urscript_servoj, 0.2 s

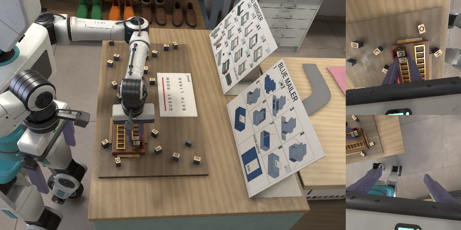R joints 142 50 -103 112 -49 103 -116, 328 -212 1177, 0 0 -100, 0 -100 0, 128. L joints 89 25 -86 103 87 -97 7, 430 83 944, 3 7 -100, -94 -33 -5, 25. Torso joints 366. Base. Camera 639 -565 1893, -9 64 -76, 96 25 10
servoj([2.4764, 0.8689, -1.7920, 1.9626, -0.8531, 1.7931, -2.0299]) # right
rq_move(0) # right
servoj([1.5457, 0.4321, -1.5051, 1.7911, 1.5177, -1.6934, 0.1239]) # left
rq_move(205) # left
set_torso([0.366])
set_base([0.000, 0.000, 0.0000])

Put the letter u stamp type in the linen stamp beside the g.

servoj([1.5458, 0.4330, -1.5047, 1.7904, 1.5174, -1.6934, 0.1226]) # left
rq_move(183) # left
set_base([0.000, 0.000, 0.0001])
